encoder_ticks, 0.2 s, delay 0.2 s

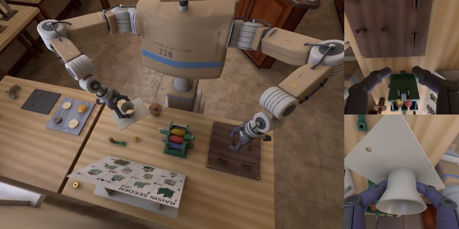R joints 105 46 -105 112 -62 22 -32, 352 -195 164, -9 39 -91, -98 -20 1, 42, tips 0 -30 146, 0 29 146. L joints 120 48 -123 102 -65 25 -35, 395 308 177, 0 -23 -97, 100 1 -1, 35, tips 0 26 146, 0 -26 147. Torso joints 576. Base. Camera 706 153 913, -45 -16 -88, -26 97 -4
3247,2570,850,3318,1345,2296,1689,42,0,-30,146,0,29,146,3418,2597,644,3212,1312,2331,1650,35,0,26,146,0,-26,147,576,0,0,2048

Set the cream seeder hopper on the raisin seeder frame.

3239,2417,945,3353,1353,2157,2092,28,0,-2,136,0,-9,130,3418,2598,644,3214,1312,2331,1651,36,0,27,146,0,-26,147,576,0,0,2048
